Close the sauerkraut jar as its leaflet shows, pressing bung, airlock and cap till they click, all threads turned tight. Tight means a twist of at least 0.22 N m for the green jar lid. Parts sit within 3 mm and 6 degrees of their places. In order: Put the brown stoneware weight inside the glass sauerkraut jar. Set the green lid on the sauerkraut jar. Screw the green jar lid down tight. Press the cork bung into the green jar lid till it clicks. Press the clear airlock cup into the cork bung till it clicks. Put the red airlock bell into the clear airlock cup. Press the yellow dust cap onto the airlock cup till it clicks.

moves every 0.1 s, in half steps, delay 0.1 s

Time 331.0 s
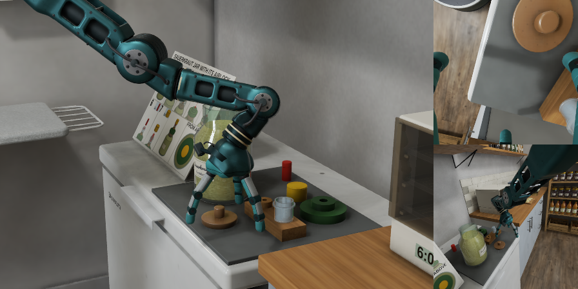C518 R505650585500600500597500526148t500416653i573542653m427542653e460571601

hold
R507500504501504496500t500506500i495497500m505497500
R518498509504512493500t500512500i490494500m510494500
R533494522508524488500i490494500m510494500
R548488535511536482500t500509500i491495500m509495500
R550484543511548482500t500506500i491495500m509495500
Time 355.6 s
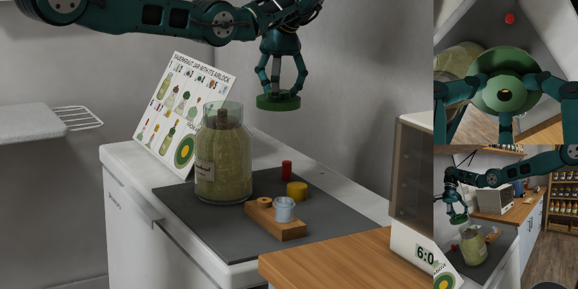C518 R534600654500600500574500433046t500468651i527515651m473515650e495552603

R486476517500486500500i468479480m532479480
R494488504i468479480m532479480
Ri468479480m532479480
Ri468479480m532479480
R500500500i468479480m532479480
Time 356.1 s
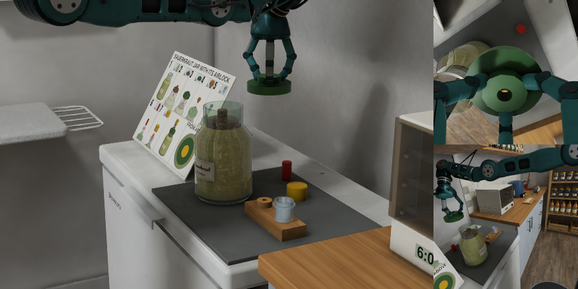C518 R529594659500600500582500443046t500468651i527515651m473515650e493544607

Ri468479480m532479480 B496500500
Ri468479480m532479480 B484500500
Ri468479480m532479480 B468500500
Ri468479480m532479480 B455500500
Ri468478480m532479480 B449500500
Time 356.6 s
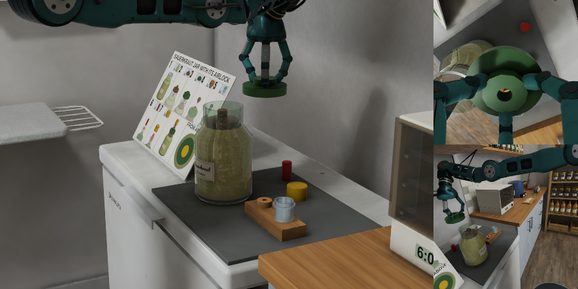C518 R525595657499600500582501443046t500468651i527515651m473515650e487544605

Ri468478480m532479481 B450500500
Ri468478480m532479481 B458500500
Ri468478480m532479480 B472500500
Ri468478480m532478480 B488500500
Ri468478480m532478480
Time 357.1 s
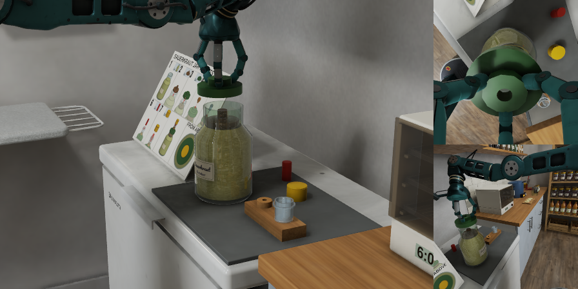C518 R499593649501600500582500443046t500468651i527515651m473515650e464544598

Ri469478480m531478481
Ri469478480m531478481
Ri469478480m531478480
Ri469478481m531478481
Ri469478481m531478481
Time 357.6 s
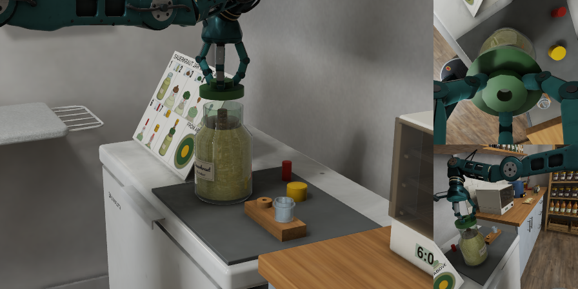C518 R501595650500600500582500443046t500468651i527515651m473515650e464544598

Ri469478481m531478481
Ri469478481m531478481
Ri469477481m531478481
Ri469477481m531478481
R503500499i469477481m531478481
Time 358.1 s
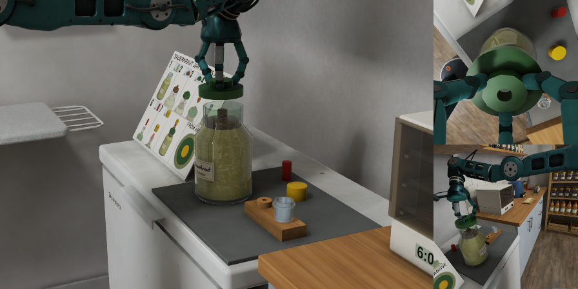C518 R501594650500600500582500443046t500468651i527515651m473515650e464544598

R506504500i469477481m531478481
R508508501i469477481m531478481e504454501
R507510498i469477481m531478481e504444499
Ri469477481m531478481e504462499
R501500498i469477480m531478481
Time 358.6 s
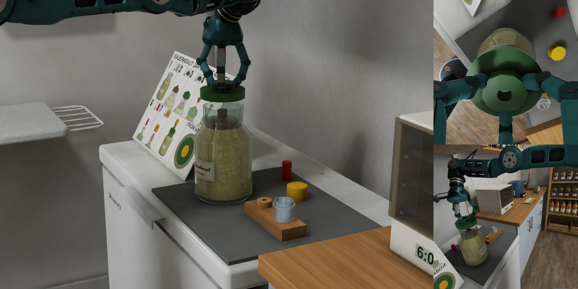C518 R502596650500600500582500443046t500468651i527515651m473515650e465535598

Ri469477480m531478481
Rt500530485i469477480m531478481
Ri469477480m531478481
R503502503500508500500i469477480m531477481
R502504501500514500500i469477480m531477481
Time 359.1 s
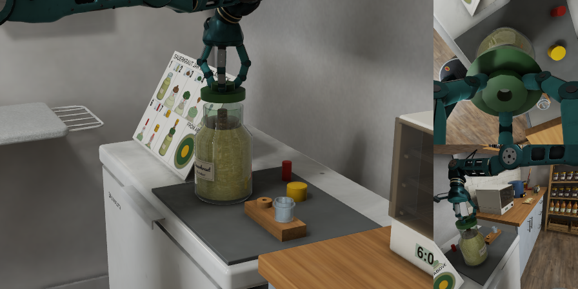C518 R502596649500600500582500443046t500468651i527515651m473515650e465534598

R500504500500516500500i469477480m531477481
R501504498502516501500i469477481m531477481
R500510500502514501500i469477481m531477481e492668491
R500508500503510499500i469477480m530477481
Ri469477480m530477481
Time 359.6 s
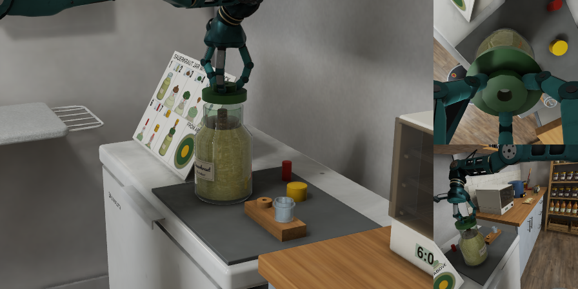C518 R503598651499600501574501433046t500468651i527515651m473515651e466534597

Ri470477480m530477481
Ri470477480m530477481
Rt500530485i470477480m530477481
Ri470477480m530477481
Ri470477480m530477481
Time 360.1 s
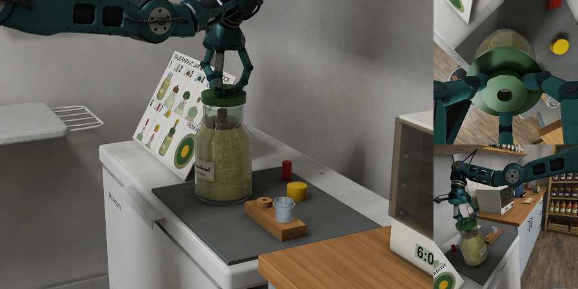C518 R502598650500600501572501431046t500468651i527515651m473515651e464551596

R502502501t500530486i470477481m530477481
R502502501i470477481m530477481
Ri470477481m530477481
Ri470477480m530477481
Ri470477480m530477481
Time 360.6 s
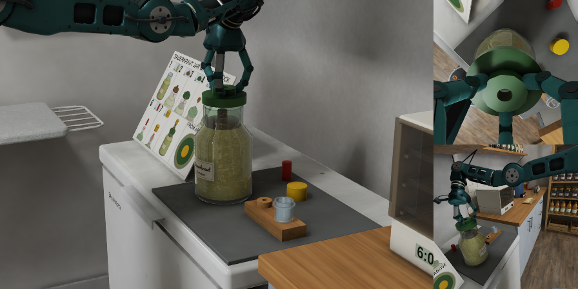C518 R502599650500600501572501431046t500468651i527515651m473515651e464550596

Ri470477480m530477481
R500502500498500499500i470477480m530477481
R498508499i470477480m530477481
R496514499499500497500i470477480m530477481
R498518499i470477481m530477482
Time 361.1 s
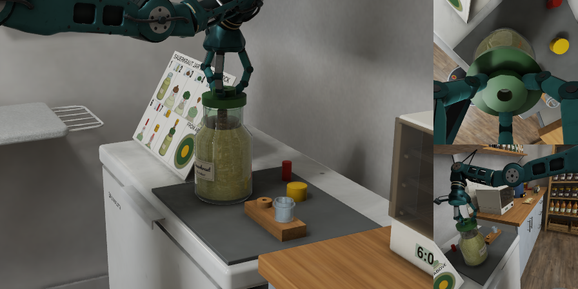C518 R502600650500600500572500431046t500468651i527515651m473515651e464550596

R498518499i470477481m530477482
R501518498t500529486i470476480m530477481
R500522500t500530485i470476480m530477481
Ri470476480m530477481
R502508501t500529486i470476480m530477481
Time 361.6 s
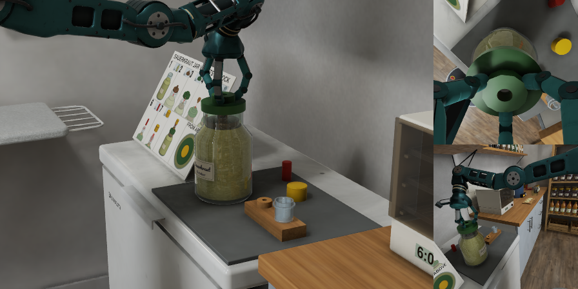C518 R502603649501600500572499431046t500468651i527515651m473516651e463553596

Ri470476480m530477481
Ri470476481m530477482
R502508501500512500500i470476481m529477482
R502508501500542500500i470476481m529477482
R502508501500566500500i470476481m529477482
R500508500500580500500i470476481m529477482
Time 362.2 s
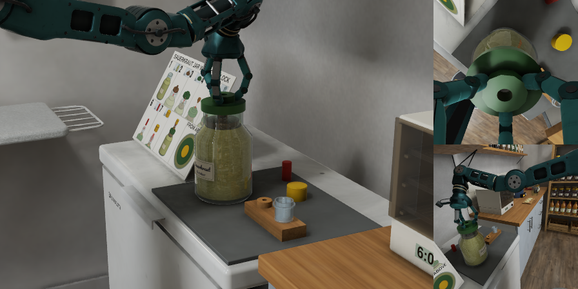C518 R502603649501600500562499422046t500468651i527515651m473516651e462559595

R500508500500590500500i471476481m529477482
R500508500500594500500i471476481m529477482
R500508500500596500500i471476481m529477482
R500508500500596500500i471476481m529477482
R500506500500592500500i471476481m529477482
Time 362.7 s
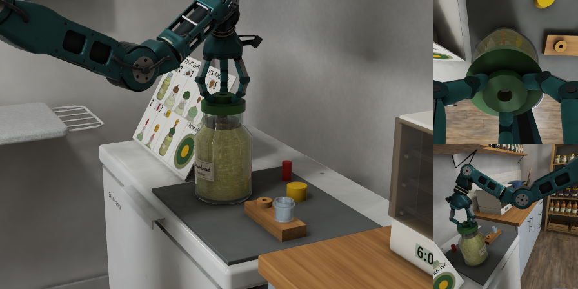C518 R502603649500600500486500401046t500468651i527515651m473516651e455575593

R500506500500564500500i471476481m529477482
R500506500500528500500i471476481m529477482
Rt500530486i471476481m529477482
Ri471476481m529477482
Rt500526489i474479485m526481486
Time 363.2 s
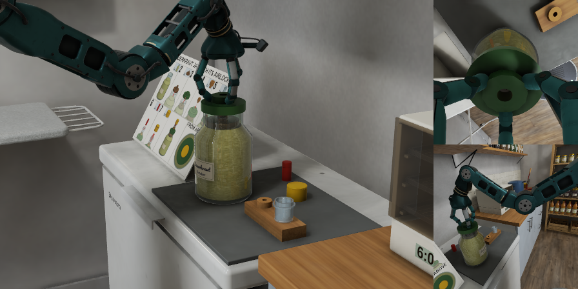C518 R501603649500600500443500418046t500468651i527515651m473516651e450578595

Rt500511496i489491495m511491495
R500504500t500499500i500500501m500500501
R500502500t500499500i501500500m499500500
R500502500500498500500t500499500i501501500m499501500
R502502501499468502500t500499500i501501500m498501500
R502500501499428502500t500498500i502501500m498501500
R502500501500406500500
R501500503500402500500
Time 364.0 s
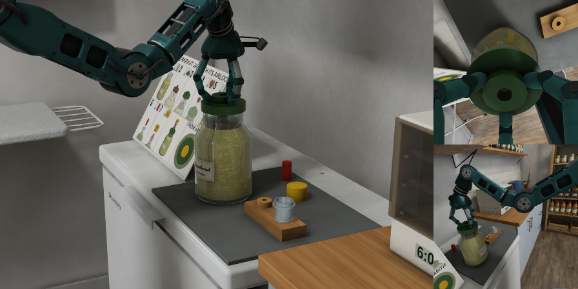C518 R501603649500600499466499406052t500465651i530517651m470517651e453577594

R501500503502402501500
R501500503502404501500
R501500503500416500500
R502498501500432500500t500501500
R502498501499440502500
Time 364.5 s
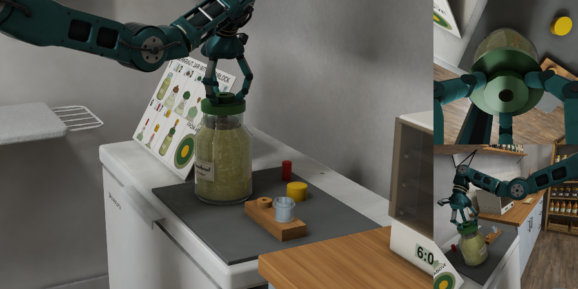C518 R502603650501600499551499414055t500464651i531518651m469518651e461563595

R502500501500454500500t500500501i501501500m499501500
R500500500502478501500t500499501i502501501m498501501
R498500499500494500500
Rt500499500
R500502500t500499500i501501500
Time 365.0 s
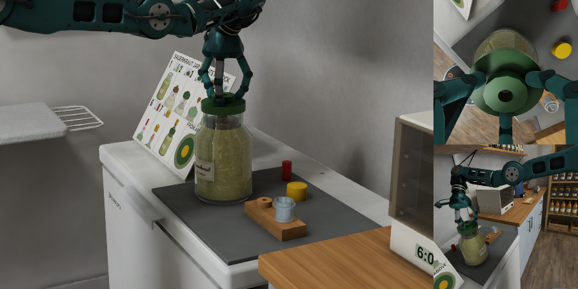C518 R502603650500600500576500435058t500463652i532519652m468519652e464549597

Rt500498500m499501500
Ri501501500
hold
hold
R499500497
hold
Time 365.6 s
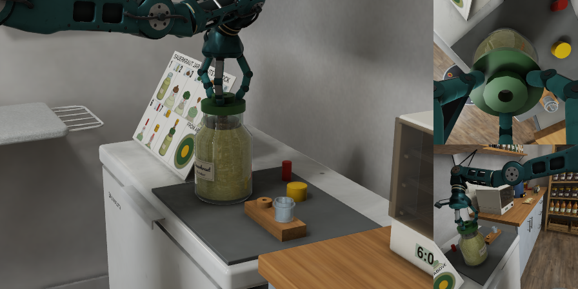C518 R502603650501600500576499435061t500461652i533519652m466519652e464549597

hold
R500500500500504500500t500501500i499499500m501499500
R500500500500506500500t500504500i496498500m503498500
R500500500500508500500
R500500500500514500500t500504500i496498500m503498500
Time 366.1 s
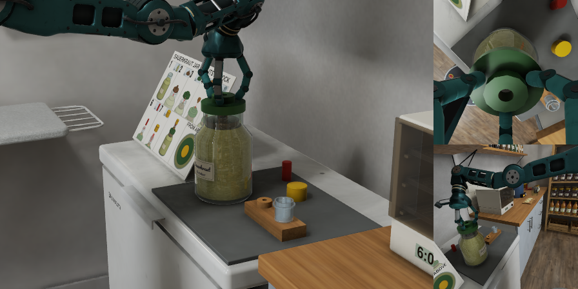C518 R502603650501600500574499433057t500464652i532518652m468519652e463551597

R500500500500536500500t500504500i496498500m503498500
R500500500500560500500t500499500m503498500
R500500500500576500500i501500500m503498500
R498500499500586500500t500510497i486492495m513492496
R498500499500592500500t500524491i472484485m528484486
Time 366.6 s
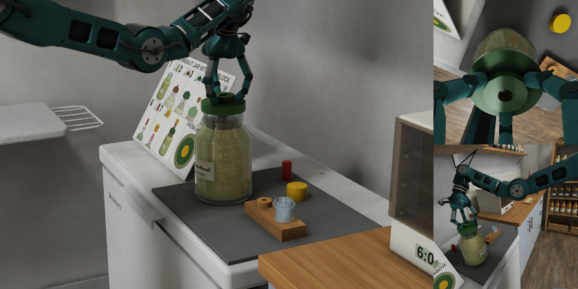C518 R502603650500600499534499406052t500465652i529517652m470517652e460565594

R497500501502594501500t500532485i461478475m538478476
R497500503500594500500i463479476
R497498503500592500500t500529486i464479477m536479477
R497498503501572498500t500529487i464479478
R497496503501536498500
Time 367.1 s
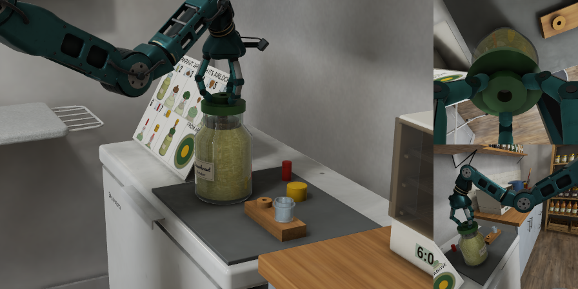C518 R502603649499600500451500413046t500469651i527516651m472516652e452577594

hold
hold
Rt500522491i472484485m528484485
R499494504t500508498i490494497m510494497
R499492504t500499500i500500501m500500501
R499492504500492500500t500499500i501500500m499501500
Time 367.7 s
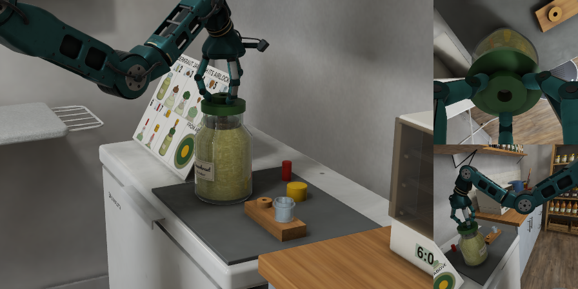C518 R502603649500600500443500418047t500468651i527516652m472516652e451578595

R499494504500456500500t500498499i501501499m499501499
R499498502500420500500t500498500i501500499m499501499
R500500500500402500500t500497500i501501499m497502500
R501502498500400500500i502501500
R502502501500400500500t500499500i501501500
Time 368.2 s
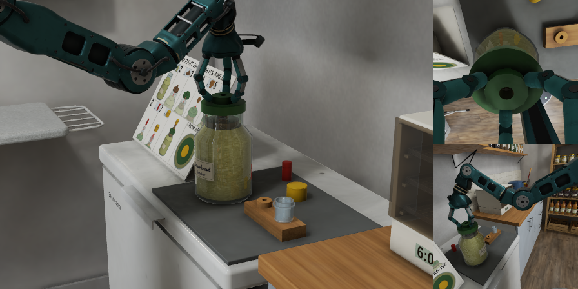C518 R501603650500600499489499401054t500465651i530518652m470518652e455574594

R502502501502404501500
R500502500502420501500i501501500m499501500
R500502500502438501500t500499500
R500500500500446500500t500498501i502501501
R501500498500454500500m498501501
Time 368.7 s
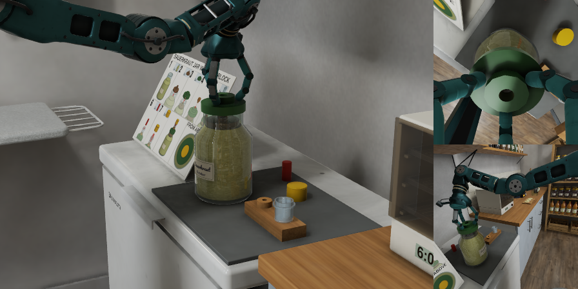C518 R501603650500600500563500423057t500463651i532519652m468519652e462558595

R500500500500474500500
Rt500499500
hold
hold
R500502500500504500500t500504500i496498500m504498500
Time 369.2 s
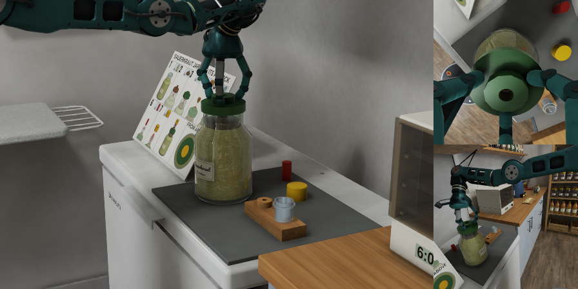C518 R502603650500600500579500438061t500461652i534519653m466519653e464547597

R500502500500506500500i495497500
R500502500500508500500t500505500m505497500
R500502500500514500500t500505500i496497500m505497500
R500502500500536500500t500502500i499499500m502499500
R500502500500560500500t500507498i490494496m510494496
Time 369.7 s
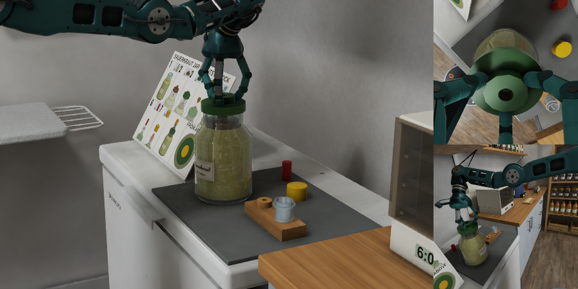C518 R502603650500600500574500433052t500466652i530517653m470517653e463552597

R500502500502576501500t500518493i476486489m524486489
R499502502502588501500t500528487i465480479m535480479
R499500502500594500500t500528487i466480479m535480479
R499498502500596500500i467481480m534480480
R499498504501596498500t500527488m533481481
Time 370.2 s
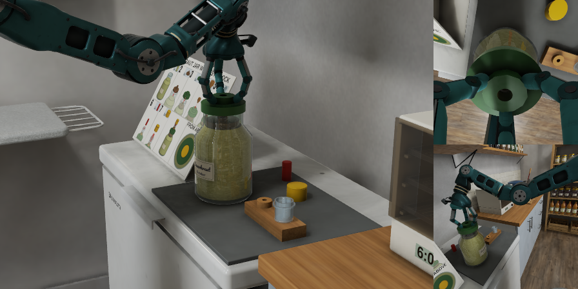C518 R502604649500600500512500401046t500468651i527515651m472516651e457572593

R499498504501596498500i468481481
R499498504501578498500
R501498504500540500500
hold
hold
